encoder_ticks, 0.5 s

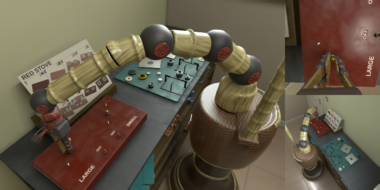R joints -33 52 15 50 0 63 133, 691 439 105, 0 0 -100, -99 16 0, 13. Torso joints 257. Base. Camera 234 768 816, 24 -70 -67, -95 -31 -2
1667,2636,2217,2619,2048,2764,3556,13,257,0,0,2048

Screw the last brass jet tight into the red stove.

1668,2636,2217,2619,2050,2764,3682,0,257,0,0,2048
